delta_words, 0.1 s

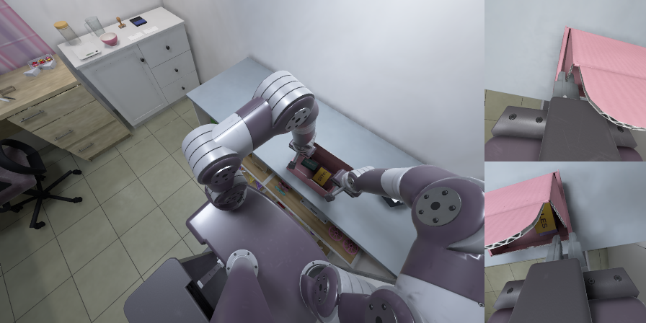R 398 641 212, 24 94 24, 69 1 -73, 14. L 271 650 373, 29 91 28, 74 -3 -67, 2. Base. Camera 787, 0 89 45, 100 0 0

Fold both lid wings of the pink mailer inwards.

R right 11 up 40 near 20 tipnear 4 tipleft 1 close 8 L left 4 down 8 near 2 tipleft 1 close 2 B500500500
